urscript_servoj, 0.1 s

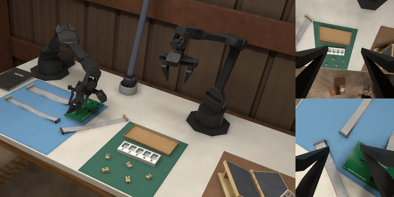R joints 57 45 53 -26 96 -64, 410 -93 880, 24 -42 -87, -85 -52 2, 61. L joints 32 -14 90 -3 104 34, 301 331 1101, 2 4 -100, -4 100 4, 66. Camera 1460 620 1692, -82 -28 -50, -39 92 12
servoj([0.9947, 0.7852, 0.9194, -0.4520, 1.6733, -1.1256]) # right
rq_move(20) # right
servoj([0.5555, -0.2359, 1.5692, -0.0455, 1.8128, 0.5872]) # left
rq_move(0) # left

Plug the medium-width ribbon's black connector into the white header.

servoj([0.9706, 0.8300, 0.8472, -0.4846, 1.6280, -1.2819]) # right
